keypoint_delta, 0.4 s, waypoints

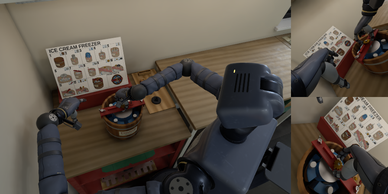R -76 843 612, -2 100 1, -68 -2 73, 42, tips 15 18 124, 24 75 125, 6 75 125, -10 41 64, -22 40 57. L -266 767 511, 8 94 33, -23 34 -91, 68, tips 15 10 123, 15 -103 124, 6 -43 75, -10 -41 66, -22 -40 59. Base. Camera 1063, 5 78 62, 100 -6 0

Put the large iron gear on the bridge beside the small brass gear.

R501475502498501503504501496t500503500i500497500m500497500r500499501l500500502 L500500500501498504499501496t500499500m500501501r500500500l500500499 B500500500
